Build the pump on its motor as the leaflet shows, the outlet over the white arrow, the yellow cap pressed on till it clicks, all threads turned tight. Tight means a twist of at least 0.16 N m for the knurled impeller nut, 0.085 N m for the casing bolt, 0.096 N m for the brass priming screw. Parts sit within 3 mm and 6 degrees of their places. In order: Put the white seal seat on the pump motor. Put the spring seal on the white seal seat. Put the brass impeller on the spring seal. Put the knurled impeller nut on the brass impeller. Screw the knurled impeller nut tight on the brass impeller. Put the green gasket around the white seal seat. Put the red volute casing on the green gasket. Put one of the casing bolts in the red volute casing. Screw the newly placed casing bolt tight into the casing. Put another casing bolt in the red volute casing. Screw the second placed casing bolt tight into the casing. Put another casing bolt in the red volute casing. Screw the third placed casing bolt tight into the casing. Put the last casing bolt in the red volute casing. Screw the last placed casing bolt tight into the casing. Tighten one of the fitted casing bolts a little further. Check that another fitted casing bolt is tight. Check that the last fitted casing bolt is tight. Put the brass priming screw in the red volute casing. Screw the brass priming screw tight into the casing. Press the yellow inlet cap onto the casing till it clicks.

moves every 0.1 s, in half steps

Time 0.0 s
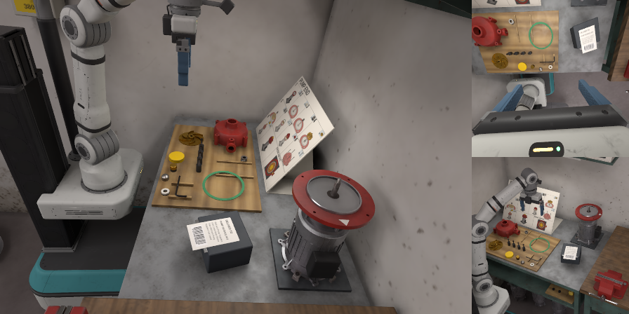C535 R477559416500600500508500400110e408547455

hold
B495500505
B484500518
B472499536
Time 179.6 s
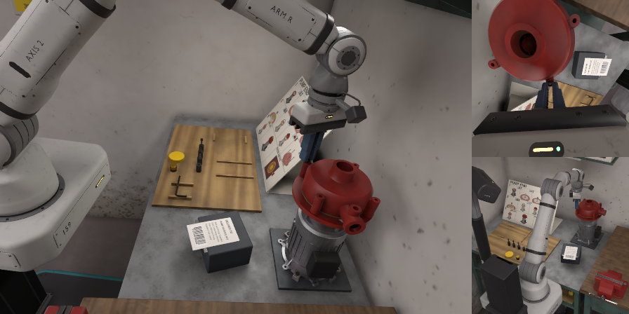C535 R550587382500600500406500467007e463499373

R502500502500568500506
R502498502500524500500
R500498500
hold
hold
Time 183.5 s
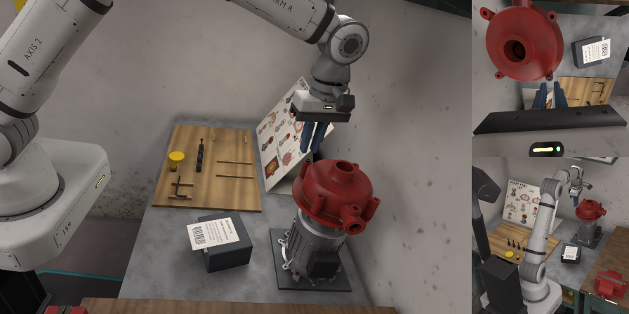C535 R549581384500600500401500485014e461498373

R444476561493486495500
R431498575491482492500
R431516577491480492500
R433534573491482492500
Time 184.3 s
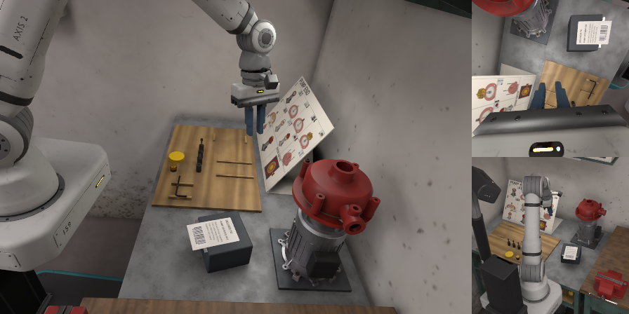C535 R521594414513598487409507458018e443488387

R439554566489482494500
R439554566491482494500
R438556568491482494500
R438556568489482496500
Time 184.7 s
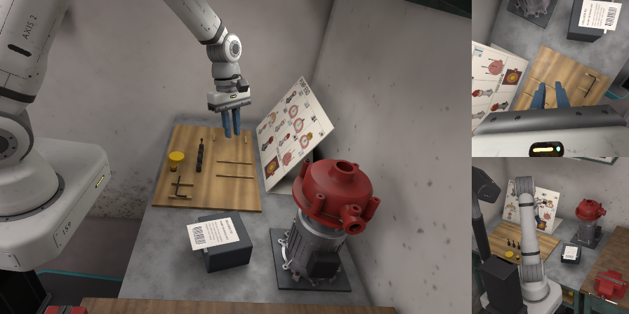C535 R508606429520596481416507445018e440489396

R439556566489484496500
R439556566489484496500
R439554566489484496500
R438554568489482496500
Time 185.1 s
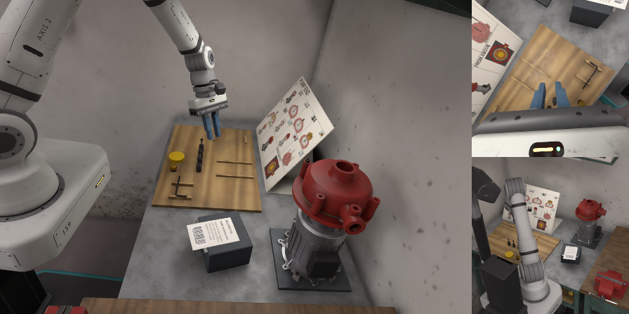C535 R495618443526593475424504435018e438494409

R441556564489484496500
R449564556490486498500
R459568543492490499500
R477560524496494499500
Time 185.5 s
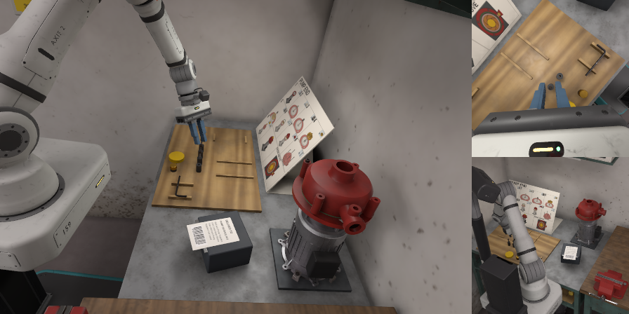C535 R485631454530591471431500428018e437503424

R492544509
R500522500
R500506498
hold
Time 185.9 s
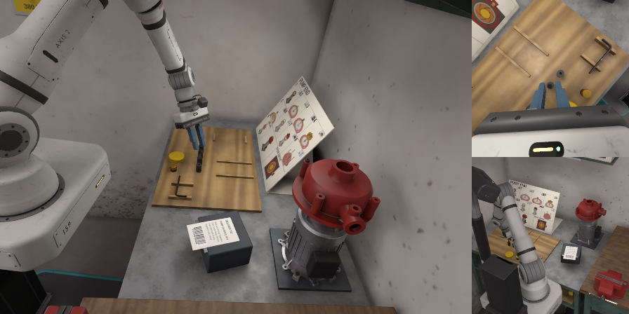C535 R484636454530591471431500428018e438507428

R500500500
R500502500
R502510498
R505518497
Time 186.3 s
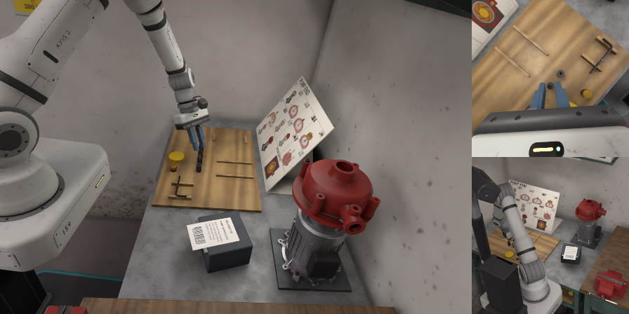C535 R485637454530591471431500428018e438507428

R504520499
R502518500
R500510500
hold
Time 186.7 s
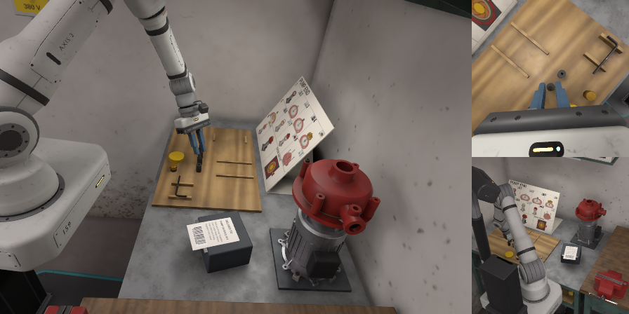C535 R485640454530591471431500428018e440510429

hold
R500500500500500500481
hold
hold
hold
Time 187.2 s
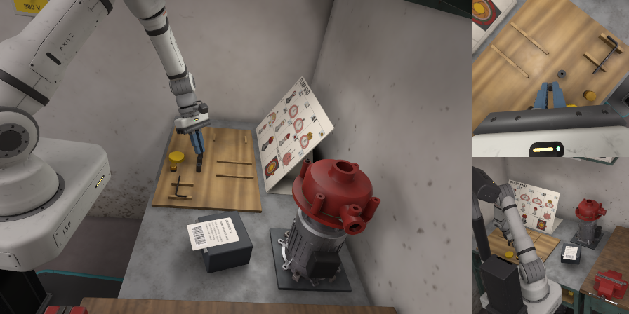C535 R485640454530591471431500428009e440510429

hold
hold
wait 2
R500484500
R500468500
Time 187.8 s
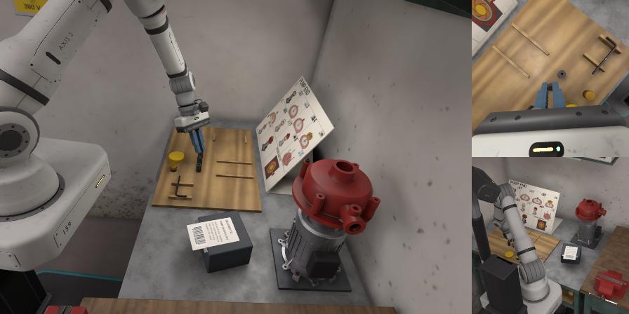C535 R485638454530591471431500428008e439509429

R500456500
R500450498
R509436485
R518426469
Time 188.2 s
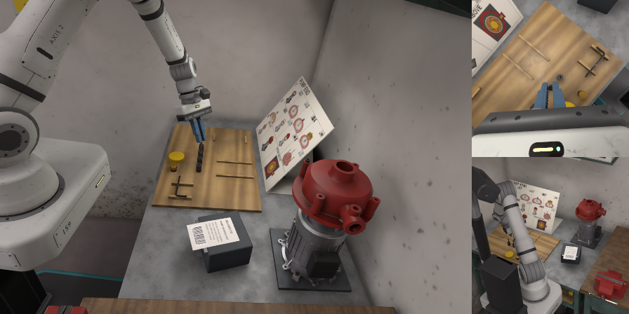C535 R487626452530591472431500428008e436502423

R532432447498500498500
R543442431
R547446423498500498500
R547446421501500496500
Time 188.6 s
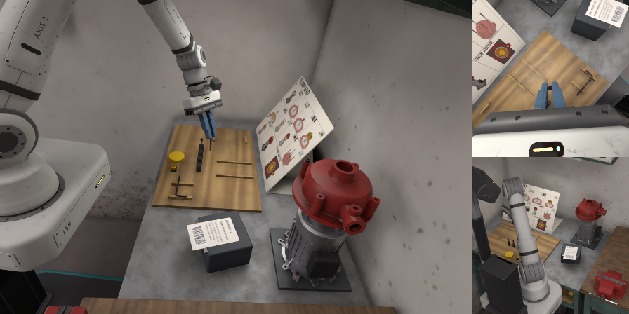C535 R495613437532590471431501428008e435493410

R547446421
R549446424499500496500
R547448423
R547448421498500498500
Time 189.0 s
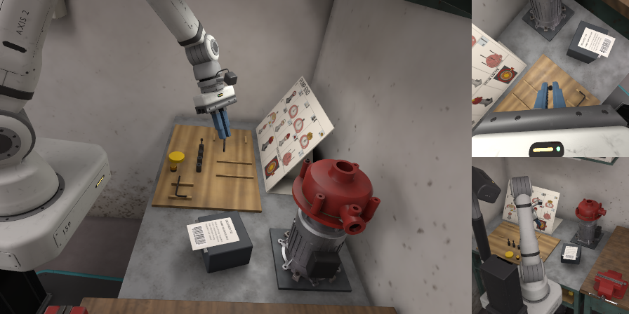C535 R506602420534590472431503427008e434487396

R547446421499500496500
R547446421
R547446423498498498500
R547446421498500498500
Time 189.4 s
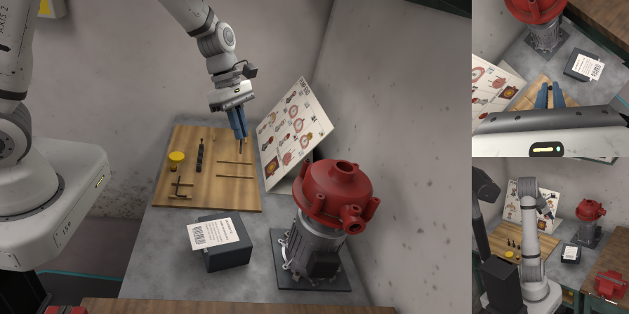C535 R516590403536589472432504427008e431483386

R547446421499500496500
R547448421
R547448421499500496500
R547448421
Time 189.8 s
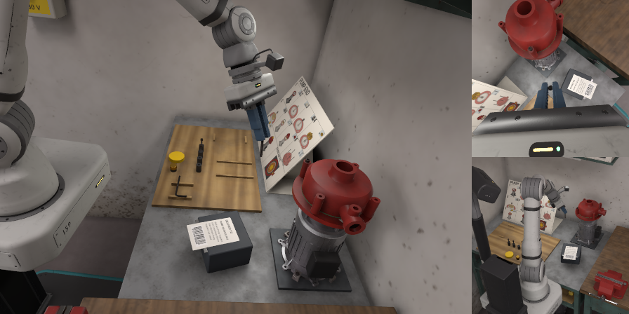C535 R526579386538588472432506427008e429481378

R547446421499500496500
R547446421
R553452424498500498500
R560458428498500498500
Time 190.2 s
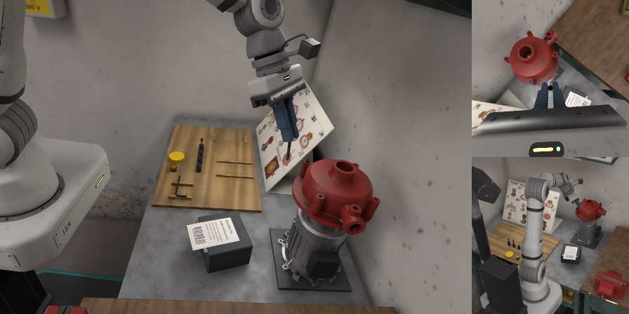C535 R537568369539588472432506427008e430481372

R571468434
R582478442501500496500
R592494456
R596506467
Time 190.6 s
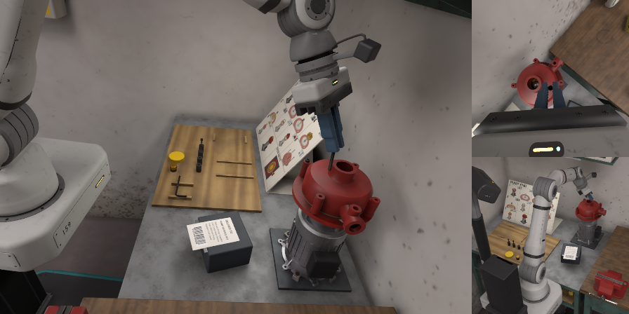C535 R555565358540587472432508427008e442485369

R600516476
R599520482498500500500
R590524486499500506500
R573528489500502512500
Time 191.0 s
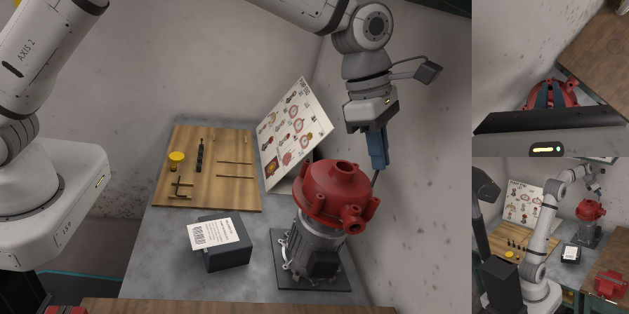C535 R576569354537589472432505427008e461498368

R546524494499502514500
R518514499500502512500
R502504502
hold
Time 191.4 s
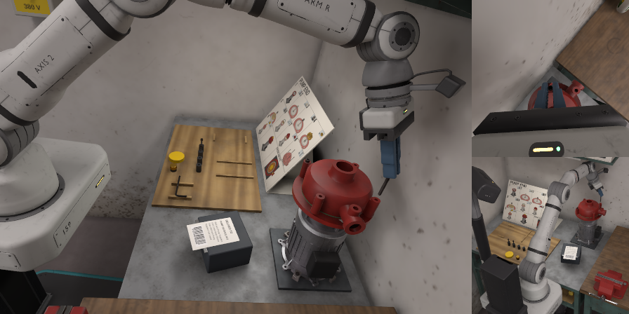C535 R580572354530591471431500428008e471507368

hold
hold
R498506498
R497512495
R496512497
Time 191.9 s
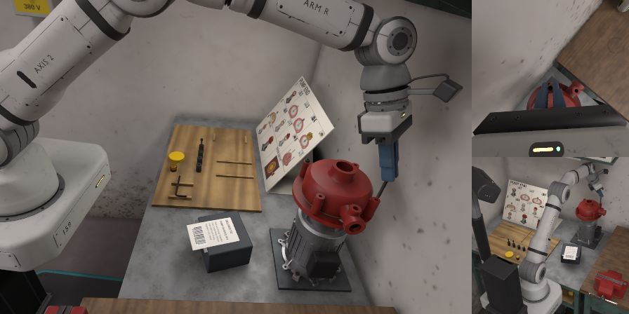C535 R580574353530591471431500428008e471507368

R496510499
R498510500
R500508500
R500504500
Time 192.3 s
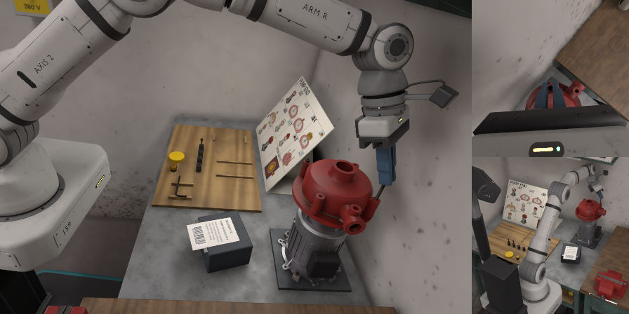C535 R580576353530591471431500428008e471507368

hold
hold
R500508500
R500518500
R498526500
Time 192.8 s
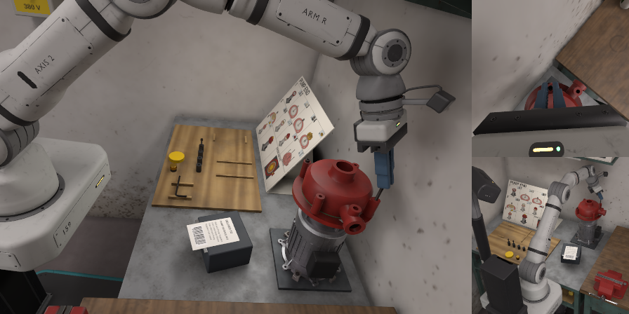C535 R580578353530591471431500428008e471507368

R498528500
R500528500
R500526500
R498526500
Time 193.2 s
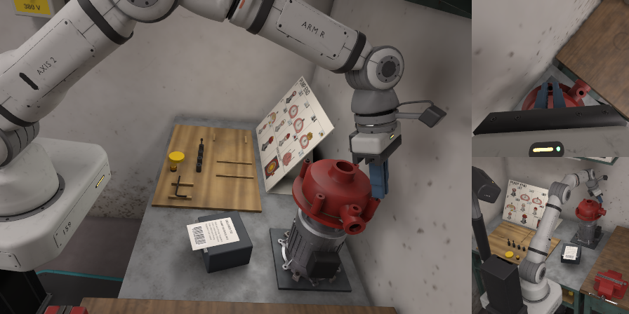C535 R579585353530591471431500428008e472508368

R498522500
hold
R498504500
hold
hold
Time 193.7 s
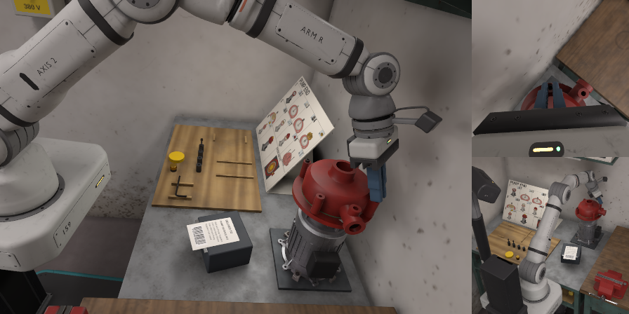C535 R580586353531591471431501428008e473509368

R498504500500500502510
R498504500500500502507
hold
hold
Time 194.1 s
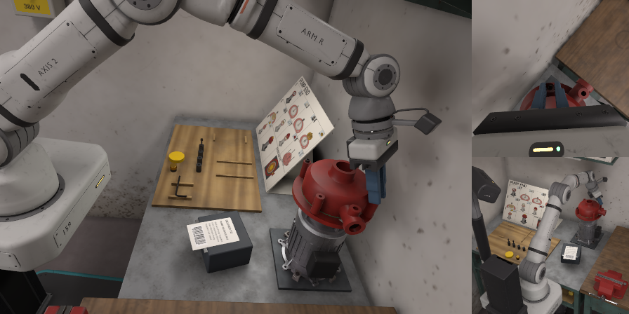C535 R579587353530591471431500428015e473509368

R500496500501492504500
R500494500504478511500
R502494500507464518500
R502496498508452524500
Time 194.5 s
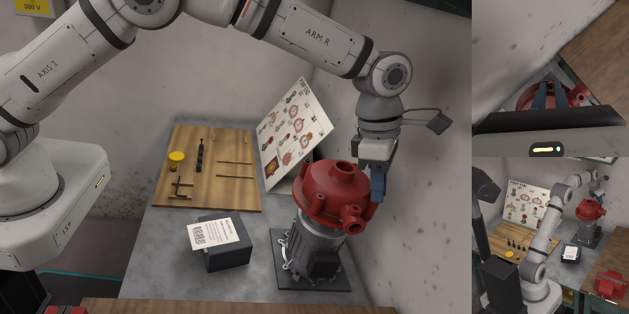C535 R580586353526594480447497415015e474510366

R502496500509444528500
R502496500509442528500
R502498500509442528500
R502498502509444528500
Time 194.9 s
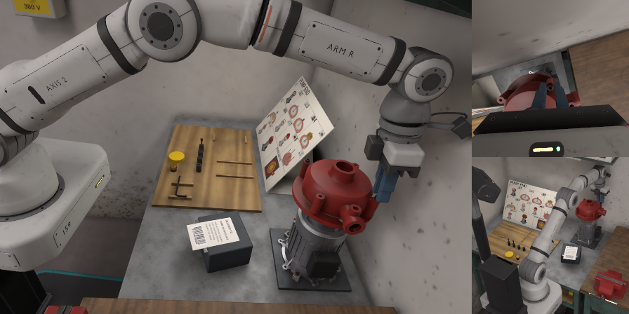C535 R580585354511599495489496401015e481519362

R502500502508452524500
R500502500507462518500
R500502500504476511500
hold
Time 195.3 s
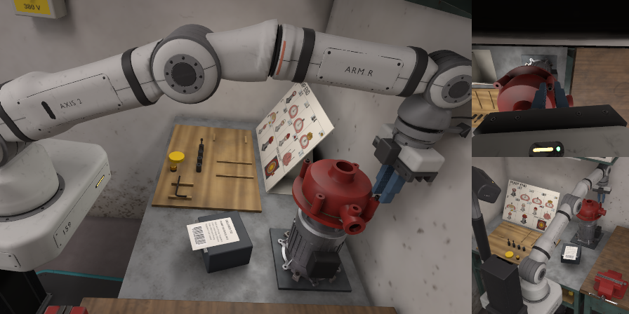C535 R581585354500600501513501401015e488533360

hold
R498500500500500500500
hold
R500500500
R500500500
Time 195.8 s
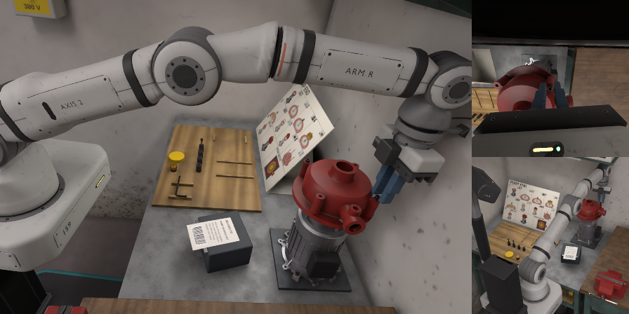C535 R581585354500600501513501401015e489534360

R502504500
R504506501
hold
hold
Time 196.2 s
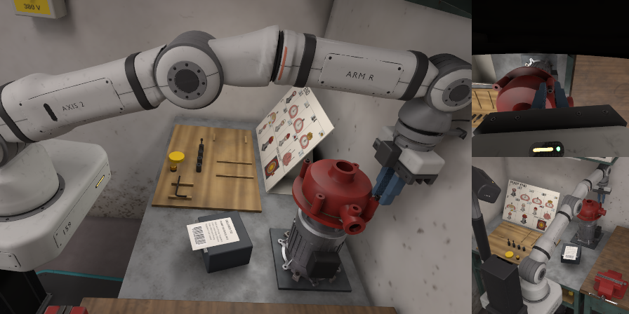C535 R581586354500600501513501401015e489536360

hold
hold
R500500500500500500484
hold
hold
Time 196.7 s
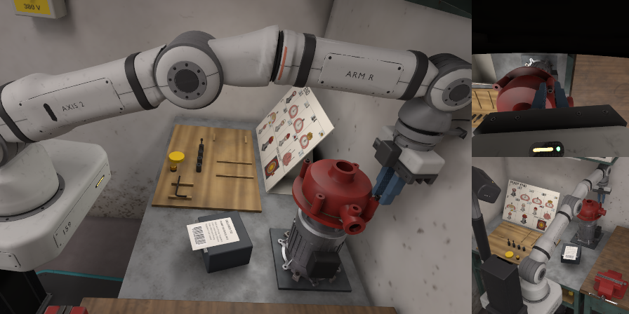C535 R581586354500600501513501401012e489536360

hold
hold
hold
R498498498500508500500
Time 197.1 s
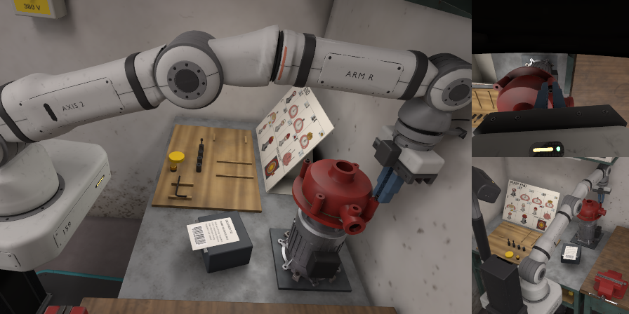C535 R581586354500600501512501401008e489536360

R499498496500550500500
R499498494500594500500
R497498493500614500500
R497498495500618500500
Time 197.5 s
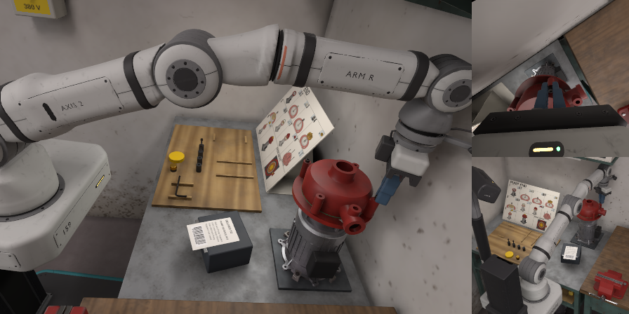C535 R581586353500600501446500416008e489535359

R494498497500618500500
R494498497500618500500
R494498499500618500500
R496498501500610500510
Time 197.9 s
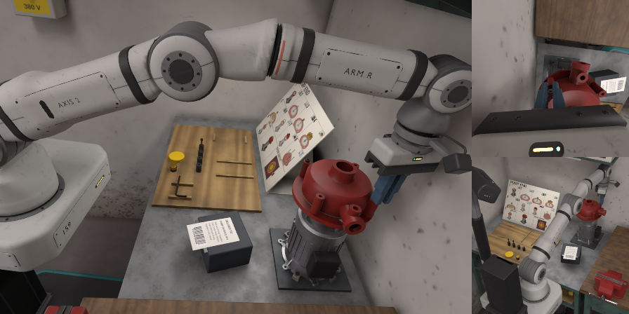C535 R580586352500600500401500488008e488532359

R498498502500570500505
hold
R498500500500504500500
hold
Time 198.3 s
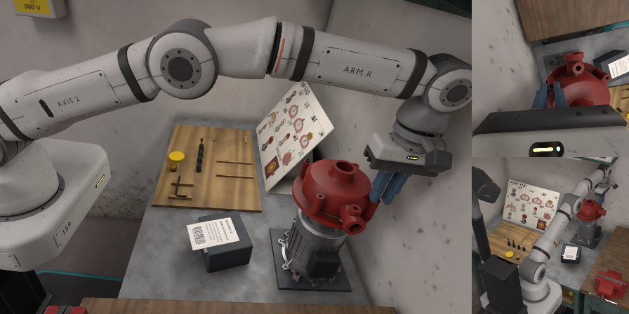C535 R580586352500600500400500509013e487531359

hold
R500500500500492500500
R502500500500450500500
R504500501500406500500
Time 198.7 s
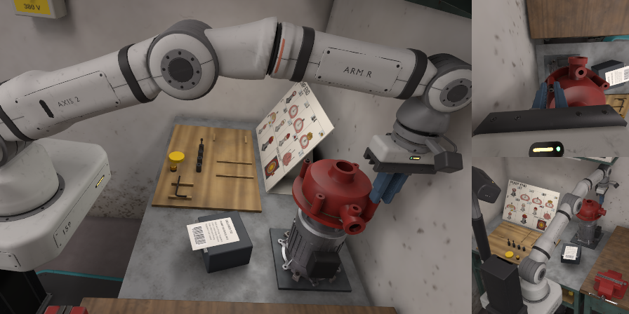C535 R580586352500600500401500483013e488532359

R506500501500386502500
R506500503500382500500
R503500505500380500500
R501498504500380500500
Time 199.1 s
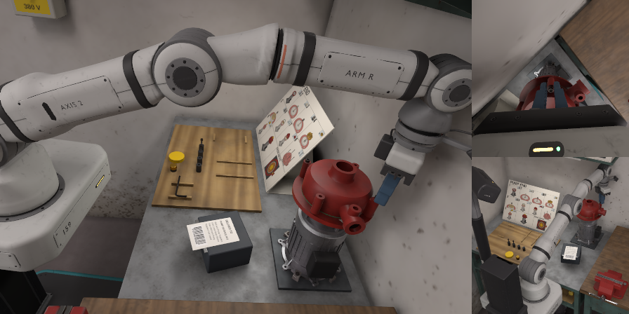C535 R581586353500600500451500413013e489535360

R501500506500382500500
R501500506500390500487
R499498504500430500500
hold
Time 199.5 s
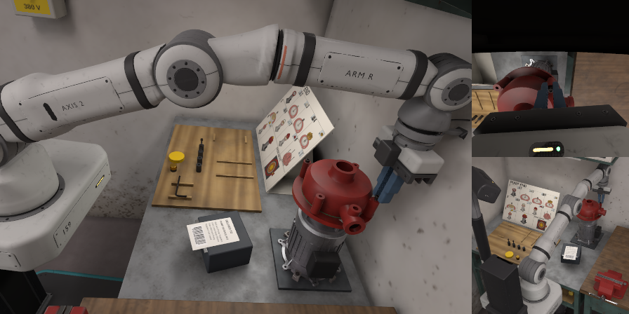C535 R581586354500600501513501401009e489535360

hold
R500500498500508500500
R499500496500550500500
R499500494500594500500
